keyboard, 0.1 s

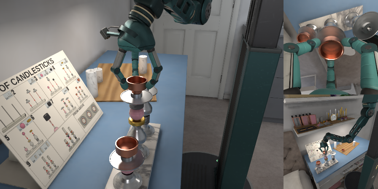R -12 256 591, 0 100 0, 82 0 57, 55, tips 0 -36 152, 31 18 152, -31 18 152. Base. Camera 1285, 0 45 89, 100 -1 0

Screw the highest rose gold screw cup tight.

> w1 e11 x15 thumb 0 5 0 index -4 -4 -1 middle 5 -3 -1
